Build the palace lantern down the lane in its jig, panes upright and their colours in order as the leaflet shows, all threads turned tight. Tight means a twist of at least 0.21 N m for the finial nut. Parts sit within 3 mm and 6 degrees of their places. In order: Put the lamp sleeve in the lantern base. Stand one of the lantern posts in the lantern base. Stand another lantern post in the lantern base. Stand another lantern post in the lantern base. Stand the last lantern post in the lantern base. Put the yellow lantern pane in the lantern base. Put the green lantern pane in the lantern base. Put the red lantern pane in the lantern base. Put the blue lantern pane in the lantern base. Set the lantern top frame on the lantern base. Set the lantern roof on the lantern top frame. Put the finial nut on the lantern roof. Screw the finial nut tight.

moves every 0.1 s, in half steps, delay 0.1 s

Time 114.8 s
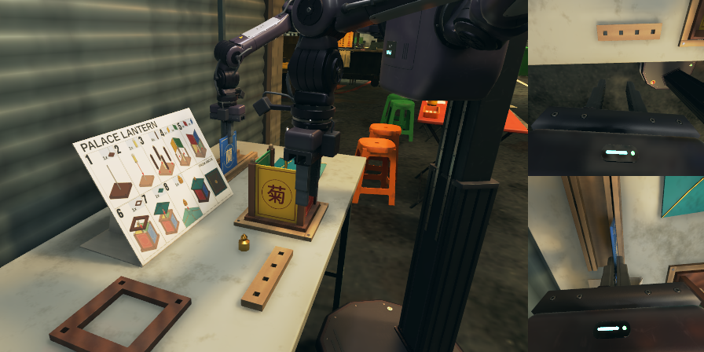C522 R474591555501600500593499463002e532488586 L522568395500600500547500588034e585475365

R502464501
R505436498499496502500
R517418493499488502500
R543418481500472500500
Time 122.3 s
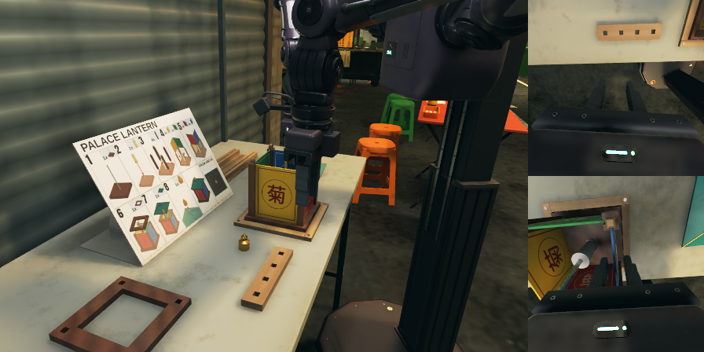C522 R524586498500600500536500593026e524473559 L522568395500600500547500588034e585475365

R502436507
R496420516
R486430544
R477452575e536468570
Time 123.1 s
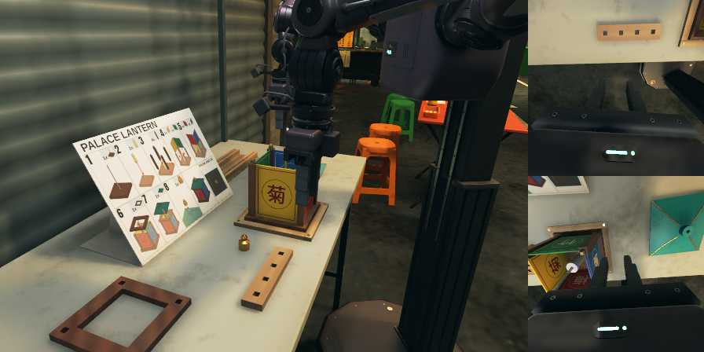C522 R514568527500600499536501593026e539465589 L522568395500600500547500588034e585475365

R462500618e551536576
R462498618e551538565
R465500615
R466500605
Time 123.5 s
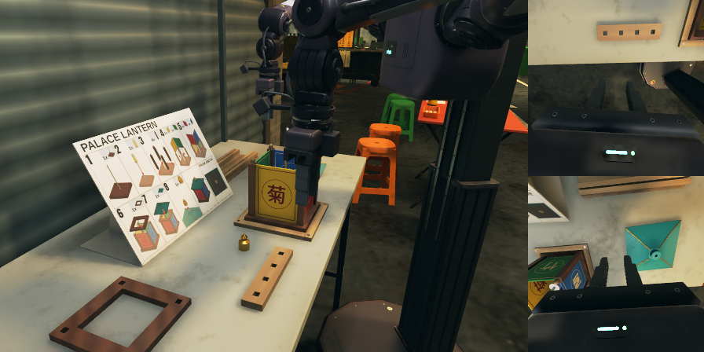C522 R505568553500600499536501593026e552473605 L522568395500600500547500588034e585475365

R474500578
R486498546
R495498519
R501498504
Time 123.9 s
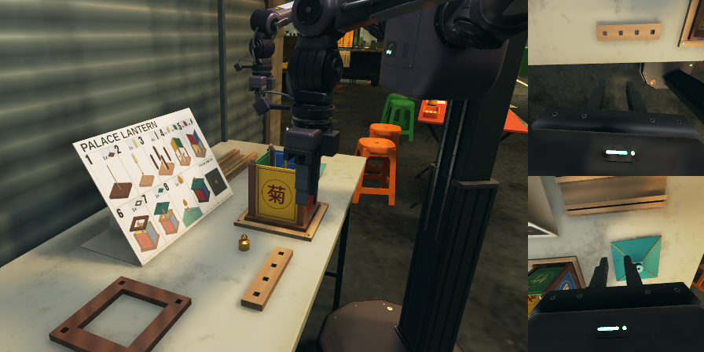C522 R501568565500600499536501593026e556475608 L522568395500600500547500588034e585475365

R500498500500500500500
hold
hold
hold
hold
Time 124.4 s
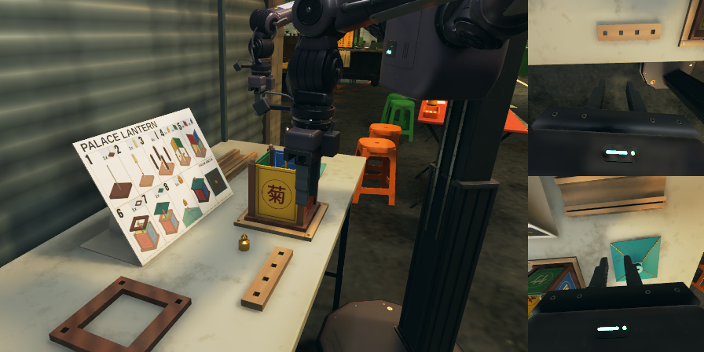C522 R501568565500600499536501593026e556475608 L522568395500600500547500588034e585475365

R503498497
hold
hold
hold
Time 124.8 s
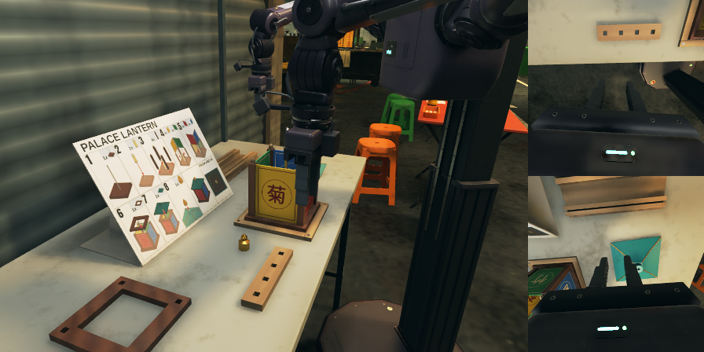C522 R501568565500600500536500593026e556475608 L522568395500600500547500588034e585475365

B500502497
B500508488
B500516475
B500523462
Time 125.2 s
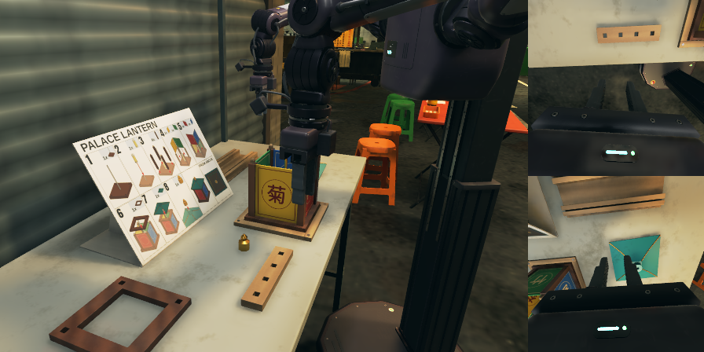C522 R504568566500600499540501592026e561475607 L518568396500600499550501586034e580475363

B500530451
B501536442
B501540435
B501543430
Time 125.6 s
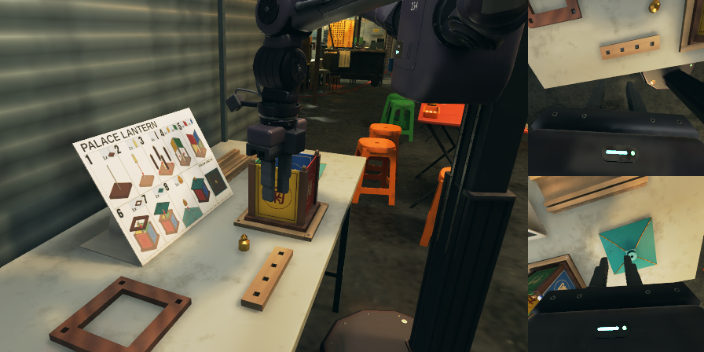C522 R520568569500600500555501583026e583475600 L504568399500600500564500576034e559475356

B502544427
B502544427
B502543430
B501540435
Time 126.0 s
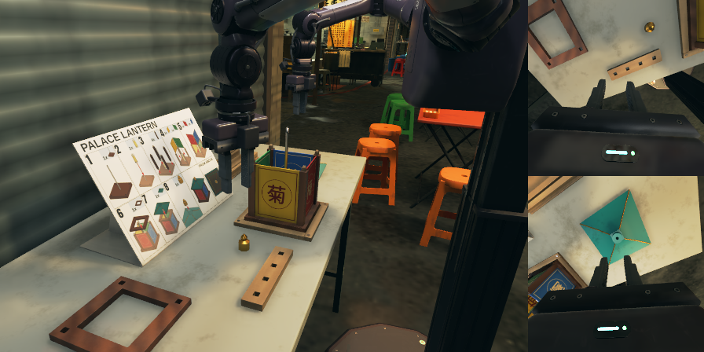C522 R540568570500600500573501569026e608475586 L486568408500600500580500560034e531475354

B501535442
B501529452
B500522463
B500515475
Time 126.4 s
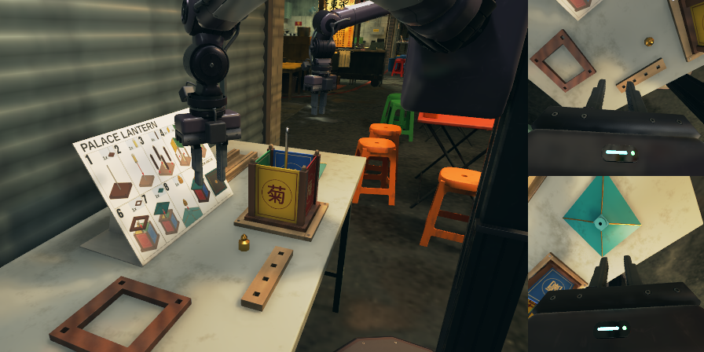C522 R553568567500600500582500557026e624475573 L476568415500600500588500547034e511475355

B500507488
hold
hold
L496508494500494500500 B500500500
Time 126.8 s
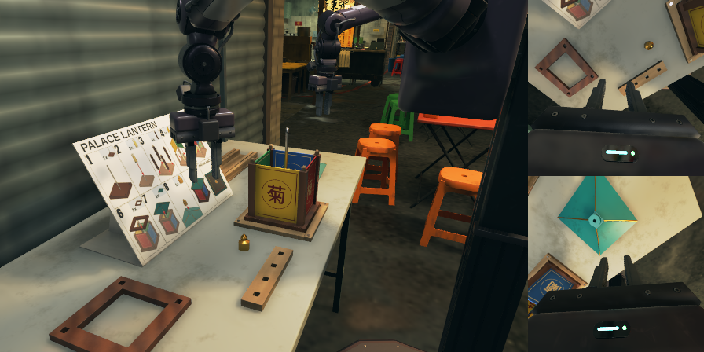C522 R555568568500600500583501555026e626475571 L475568417500600500589500545034e509475356

L484524486500488500518
L470546472500476500500
L454562462500466500500e487536506
L444576454502458501500e487550506
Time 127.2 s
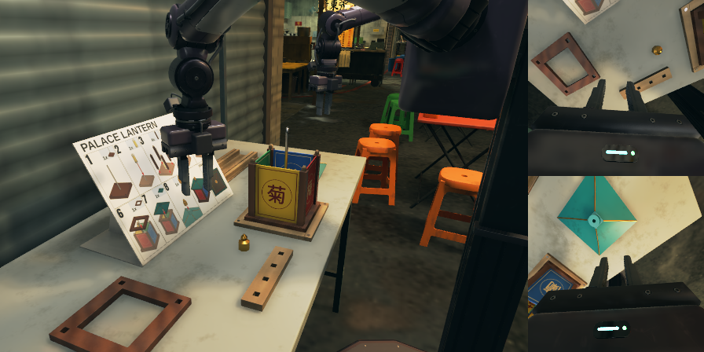C522 R555568567500600500583501555026e626474571 L468577412500600499580500560041e507480356

L441586451502454501500e484552514
L439588450500452500500e480548520
L441588451499454502500e477540534
L450588461501460503500
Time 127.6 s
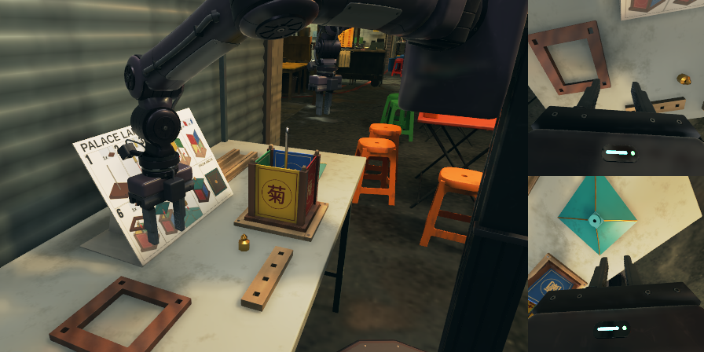C522 R555568567500600500583500555026e626475571 L454598401501600500554500584052e503490361

L461582471501468503500
L478562484501480503500
L494540494499492502500
L501518498499498502500
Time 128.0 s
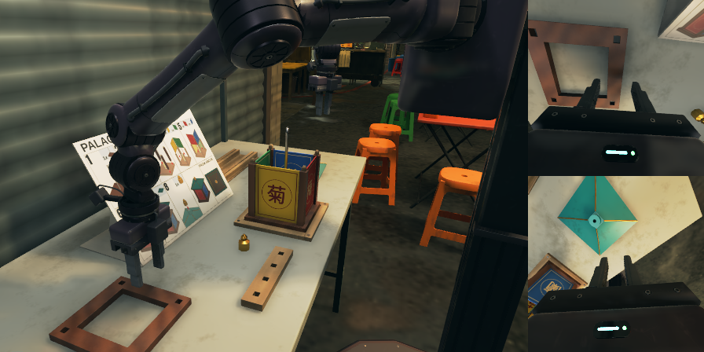C522 R555568567500600500583500555026e626475571 L448612396501600500539500592052e500497367

hold
hold
L502498501
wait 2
L502498501
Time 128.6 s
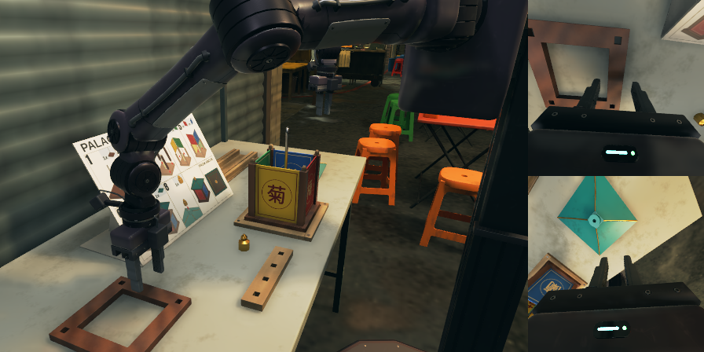C522 R555568567500600500583500555026e626475571 L448613397500600500539500592052e500498367

hold
hold
L503516499
L503534499
L503540499
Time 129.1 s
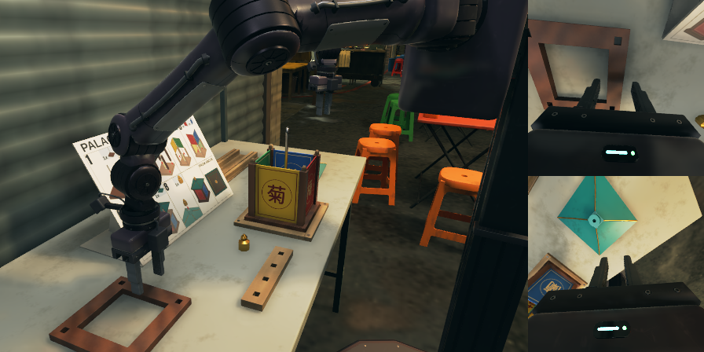C522 R555568567500600500583500555026e626475571 L448617397500600500539500592052e500500369

L502538501
L502522501
hold
hold
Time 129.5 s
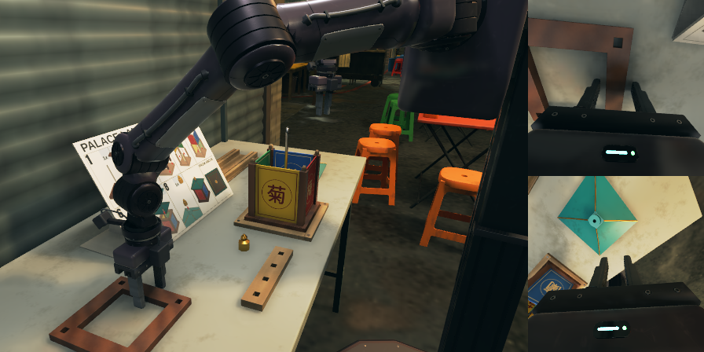C522 R555568567500600500583500555026e626475571 L448623397500600500539500592052e499503371

L503498499500498500460
L503498499500498500460
L502498501500500500460
L502498501500500500460
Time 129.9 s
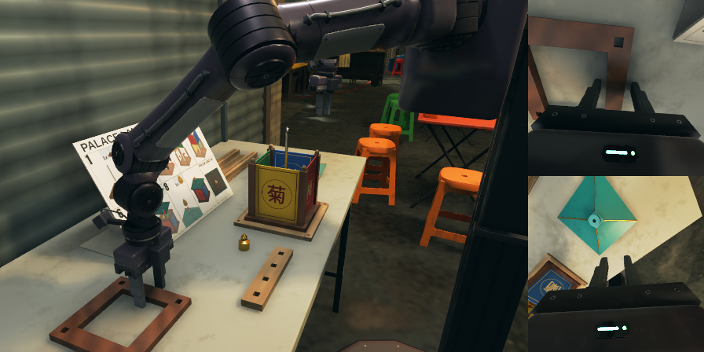C522 R555568567500600500583500555026e626475571 L448622397500600500538500592035e499503371

L503498499500500500465
hold
L503498499
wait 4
L502482501
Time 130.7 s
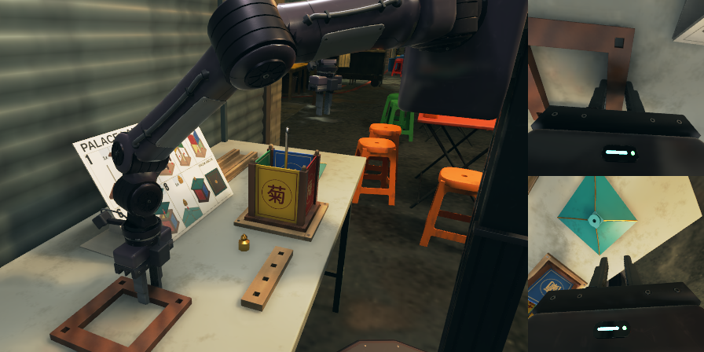C522 R555568567500600500583500555026e626475571 L448622397500600500538500592029e499503371

L504460501
L512432507
L526414516
L548412537500500500500
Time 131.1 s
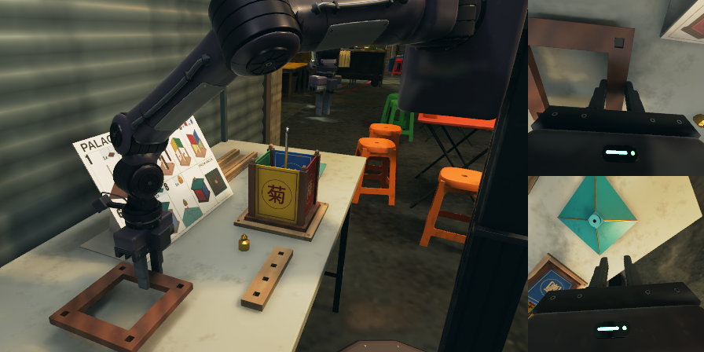C522 R555568567500600500583500555026e626475571 L451609399500600500538500592029e502496364

Re492496499 L570420553e514464473
L581430565
L583438570
L581442576
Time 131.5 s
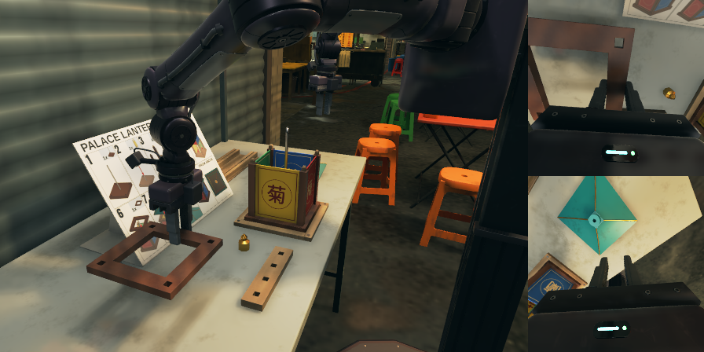C522 R555568567500600500583500555026e626474571 L467593412500600500538500592029e505490358

L578442579
L572440583e479478535
L571440587501498498500e473474550
L567442590e471468562
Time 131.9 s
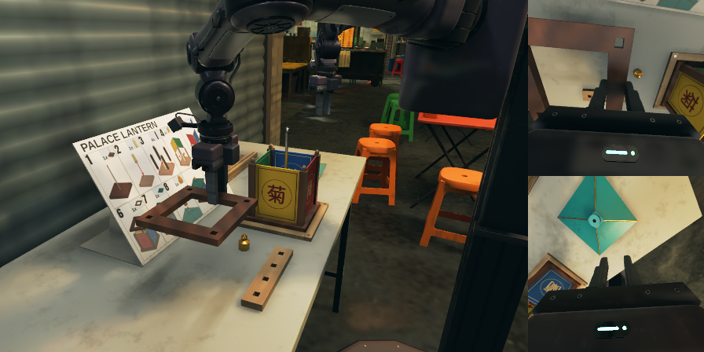C522 R555568567500600500583500555026e625474571 L483580431500600501537499593029e502485364

L566442590e472456577
L563440591e477440587
L562440593e484434596
L560440592e493440597
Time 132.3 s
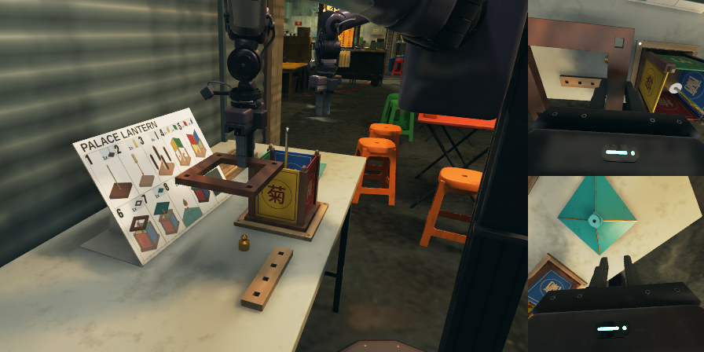C522 R555568567500600500583500555026e626474571 L496567452500600501537499593029e497473382

L560442592e502442601
L558446593500500500500e510446601
L557450595e515460601
L560460598500500500500e518478604
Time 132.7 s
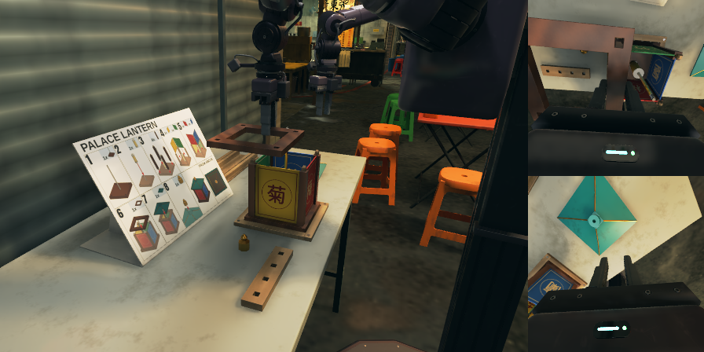C522 R555568568500600500583500555026e626474571 L509556473500600500537500593029e499462403

L562472599e527478608
L557498591e535482604
L548526579500498500500e530504594
L537558556e516534578
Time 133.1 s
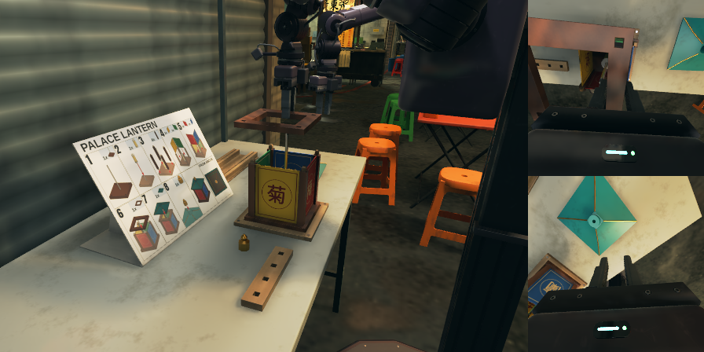C522 R556568568500600500583501555026e626474571 L522555494500600499536500593029e505459426

L522576533
L508566513
L502544501e494538517
L501522496
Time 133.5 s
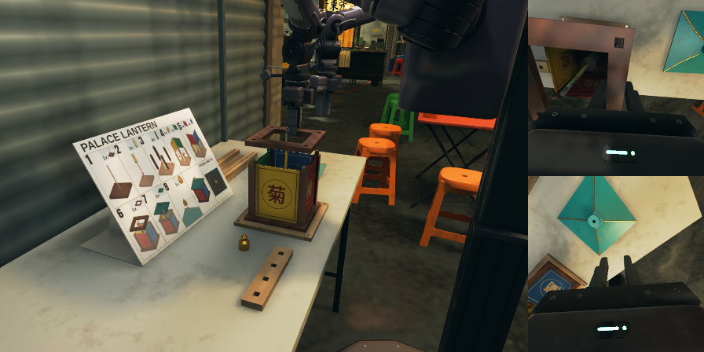C522 R555568568500600500583501555026e625474571 L525569500501600500536500593029e505468434

hold
hold
hold
L499498496
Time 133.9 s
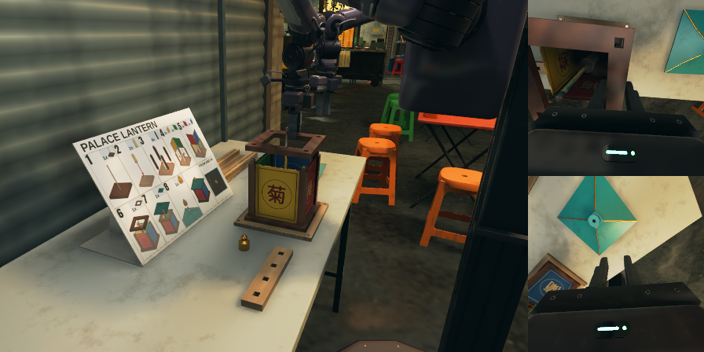C522 R555568568500600500583501555026e626474571 L525570500500600500536500593029e505469435

hold
L498498493
L499498491
hold
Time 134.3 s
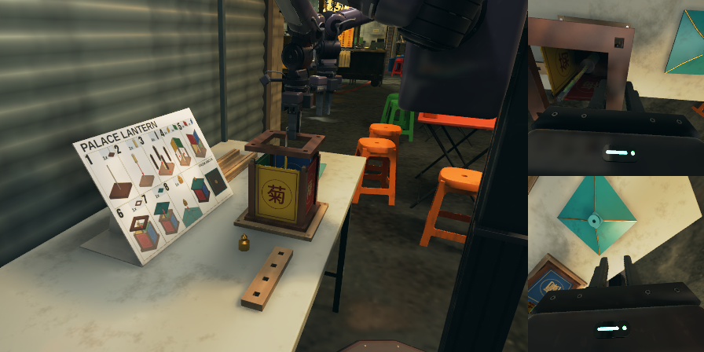C522 R555568568500600500583501555026e625474571 L525570499501600500536500593029e505469434

hold
L501500498
L501510496
L501520496
L499524496
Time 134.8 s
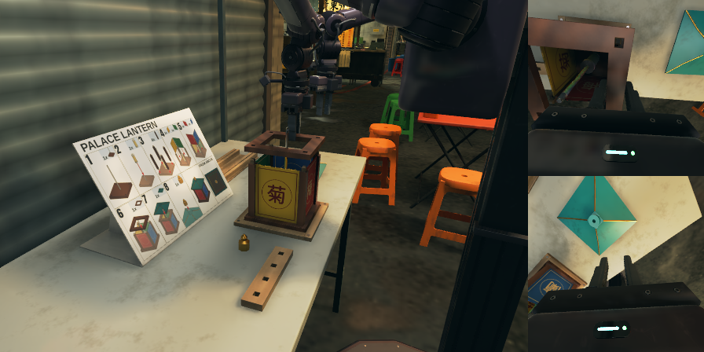C522 R555568568500600500583501555026e625474571 L525572499500600500536500593029e504471435

L499522496
L501520496499502502500
L501516498
L501514498
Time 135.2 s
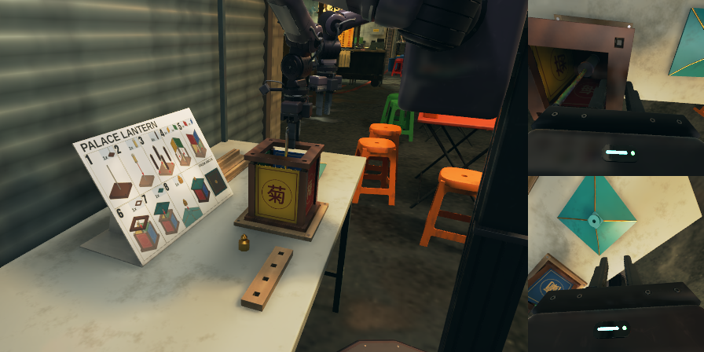C522 R555568568500600500583501555026e625474571 L524577499500600500537500593029e504473436

L501512496
L501506496
hold
hold
